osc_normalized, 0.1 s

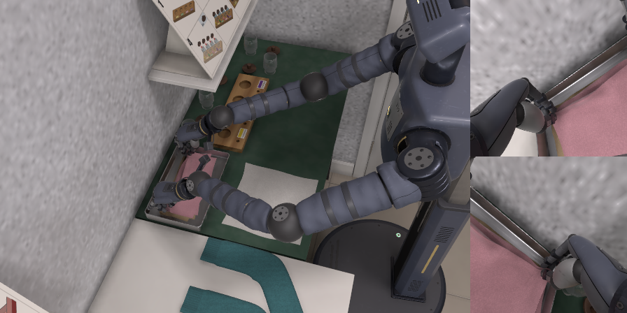R 736 -50 43, 14 0 -99, 99 0 14, 0, tips 15 38 124, 21 51 126, 4 55 125, -13 47 121, -28 49 109. L 747 156 42, 15 -2 -99, -98 12 -15, 0, tips 15 -37 124, 21 -50 125, 4 -52 124, -13 -47 122, -28 -90 109. Base. Camera 320 950 1372, 15 -60 -79, -98 -18 -5

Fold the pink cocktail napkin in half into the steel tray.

[0.005, 0.005, 0.000, 0.000, 0.000, 0.008, 1.00, 0.000, 0.000, 0.000, 0.000, 0.000, 0.000, 0.000, 0.000, 0.000, 0.000, 0.000, 0.000, 0.000, 0.000, 0.000, -0.002, 0.004, -0.005, 0.000, 0.000, 0.000, 1.00, 0.000, 0.000, 0.000, 0.000, 0.000, 0.000, 0.000, 0.000, 0.000, 0.000, 0.000, 0.000, 0.000, 0.000, 0.000, 0.000, 0.000, 0.000]
